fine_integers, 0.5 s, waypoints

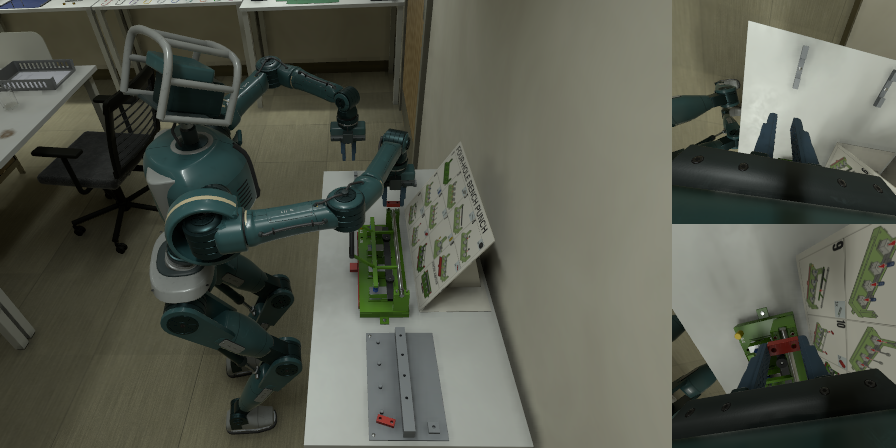R 548 9 132, 0 -1 -100, 98 -22 1, 40. L 464 250 150, 0 0 -100, 98 -22 0, 20. Base. Camera 217 -1004 1007, 11 73 -67, 98 -19 -4
54783,850,13203,24443,19625,10,3956,46370,25009,14957,-24519,-19632,-97,1983,0,0,0

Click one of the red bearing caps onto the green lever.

55078,1309,12508,24437,19643,49,3129,46372,24930,14961,-24520,-19633,-93,1983,-11,-20,-1
